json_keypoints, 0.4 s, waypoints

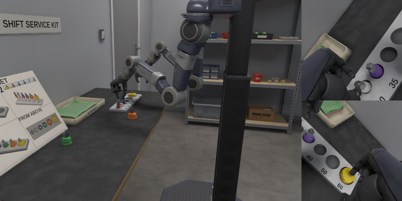R 418 -226 126, 0 0 -100, 98 20 0, 24, tips 15 19 125, 15 74 125, 7 43 74, -10 40 66, -21 39 60. L 495 -21 72, 0 0 -100, -91 41 0, 11, tips 15 -29 124, 15 -65 126, 7 -45 63, -10 -43 56, -22 -42 51. Base. Camera 34 1250 448, 21 -94 -28, -98 -22 1
{"right": {"points": [418.0, -225.9, 245.9, 396.6, -230.8, 125.9, 440.1, -222.1, 125.9], "thumb": [15.0, 19.3, 124.7], "index": [14.8, 74.2, 125.2], "middle": [6.5, 43.1, 74.2], "ring": [-9.8, 39.7, 66.3], "little": [-21.4, 38.9, 59.6]}, "left": {"points": [495.3, -20.7, 192.5, 481.2, -14.7, 72.4, 509.3, -27.5, 72.5], "thumb": [15.0, -28.9, 124.0], "index": [14.9, -64.9, 125.5], "middle": [6.9, -44.7, 63.1], "ring": [-10.0, -42.6, 56.4], "little": [-22.0, -41.5, 50.9]}, "base": [0.0, 0.0, 0.000]}

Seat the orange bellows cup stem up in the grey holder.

{"right": {"points": [409.9, -130.9, 238.4, 388.6, -137.6, 118.5, 430.8, -124.3, 118.4], "thumb": [15.1, 19.4, 124.7], "index": [14.8, 73.7, 125.2], "middle": [6.5, 43.2, 73.9], "ring": [-9.8, 39.7, 66.4], "little": [-21.0, 39.2, 59.7]}, "left": {"points": [503.0, 38.1, 221.8, 482.8, 46.8, 101.8, 522.9, 28.8, 101.8], "thumb": [15.0, -20.1, 123.9], "index": [15.4, -73.8, 125.5], "middle": [5.9, -43.6, 73.1], "ring": [-9.9, -40.2, 64.0], "little": [-21.0, -39.5, 55.9]}}
